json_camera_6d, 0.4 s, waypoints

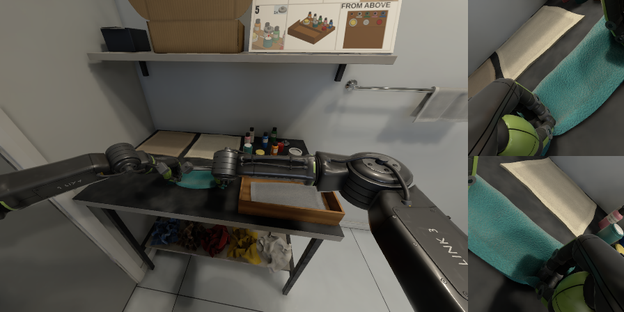R -50 108 585, -5 78 63, -5 -63 77, 0, tips 17 45 120, 21 61 126, 4 59 124, -12 56 122, -27 58 109. L -223 96 599, 7 77 63, -35 61 -71, 0, tips 17 -52 119, 20 -59 125, 4 -56 124, -13 -57 123, -28 -57 109. Base. Head 8 35. Camera 444, 0 -81 -58
{"right": {"position": [-0.050, 0.108, 0.585], "rotation": [-0.997, -0.003, -0.071, -0.053, -0.630, 0.774], "gripper": 0.000, "thumb": [0.017, 0.045, 0.120], "index": [0.021, 0.061, 0.126], "middle": [0.004, 0.059, 0.124], "ring": [-0.012, 0.056, 0.122], "little": [-0.027, 0.058, 0.109]}, "left": {"position": [-0.223, 0.096, 0.599], "rotation": [0.934, 0.171, -0.313, -0.350, 0.611, -0.710], "gripper": 0.000, "thumb": [0.017, -0.052, 0.119], "index": [0.020, -0.059, 0.125], "middle": [0.004, -0.056, 0.124], "ring": [-0.013, -0.057, 0.123], "little": [-0.028, -0.057, 0.109]}, "base": [0.000, 0.000, 0.000], "head": [0.140, 0.618]}

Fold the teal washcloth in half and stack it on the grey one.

{"right": {"position": [-0.050, 0.105, 0.581], "rotation": [-0.998, 0.000, -0.070, -0.055, -0.624, 0.780], "gripper": 0.000, "thumb": [0.018, 0.064, 0.112], "index": [0.020, 0.042, 0.119], "middle": [0.004, 0.051, 0.122], "ring": [-0.012, 0.054, 0.122], "little": [-0.027, 0.057, 0.109]}, "left": {"position": [-0.224, 0.091, 0.596], "rotation": [0.935, 0.167, -0.312, -0.349, 0.586, -0.731], "gripper": 0.000, "thumb": [0.019, -0.065, 0.112], "index": [0.020, -0.043, 0.119], "middle": [0.004, -0.051, 0.122], "ring": [-0.012, -0.054, 0.122], "little": [-0.028, -0.056, 0.109]}, "base": [0.000, 0.000, 0.000], "head": [0.140, 0.621]}
